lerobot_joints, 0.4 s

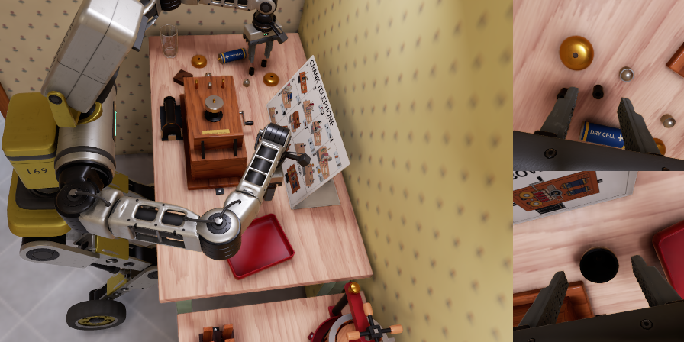R joints 97 25 -95 86 -84 88 -120, 487 -92 799, 0 0 -100, 1 -100 0, 75. L joints 107 48 -108 65 102 -91 -57, 540 372 842, 0 0 -100, -95 -30 0, 47. Torso joints 232. Base. Camera 253 -725 1844, 17 54 -83, 98 -16 10
{"right_j1.pos": 96.5, "right_j2.pos": 25.3, "right_j3.pos": -95.1, "right_j4.pos": 85.7, "right_j5.pos": -83.9, "right_j6.pos": 88.0, "right_j7.pos": -120.3, "right_grip.pos": 68, "left_j1.pos": 107.2, "left_j2.pos": 47.6, "left_j3.pos": -107.7, "left_j4.pos": 64.8, "left_j5.pos": 102.3, "left_j6.pos": -90.5, "left_j7.pos": -57.1, "left_grip.pos": 43, "t1.pos": 231.8, "forward.pos": 0.0, "left.pos": 0.0, "turn_left.pos": 0.0}

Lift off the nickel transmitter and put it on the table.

{"right_j1.pos": 105.1, "right_j2.pos": 21.1, "right_j3.pos": -90.4, "right_j4.pos": 83.3, "right_j5.pos": -76.6, "right_j6.pos": 96.7, "right_j7.pos": -101.1, "right_grip.pos": 68, "left_j1.pos": 107.2, "left_j2.pos": 47.6, "left_j3.pos": -107.7, "left_j4.pos": 64.8, "left_j5.pos": 102.3, "left_j6.pos": -90.5, "left_j7.pos": -57.1, "left_grip.pos": 43, "t1.pos": 231.8, "forward.pos": 0.0, "left.pos": 0.0, "turn_left.pos": 0.0}
